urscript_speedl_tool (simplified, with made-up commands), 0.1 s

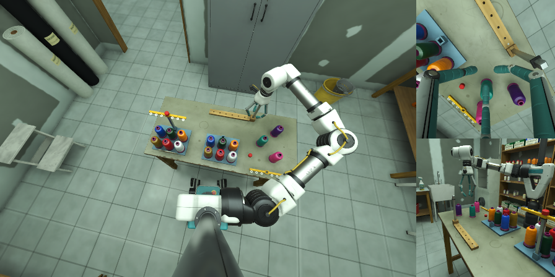R 279 790 467, -1 100 -1, 97 1 23, 39, tips 0 -26 200, 23 12 199, -22 13 199. Base. Camera 1033, 0 93 36, 100 0 0

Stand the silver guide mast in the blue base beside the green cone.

speedl(in_tool([0.129, 0.147, -0.070, 0.00, 0.01, -0.08]), a=5)
rq_move(198)
set_thumb([0.000, 0.000, 0.000])
set_index([0.000, 0.000, 0.000])
set_middle([0.000, 0.000, 0.000])
set_base([0.000, 0.000, 0.00])
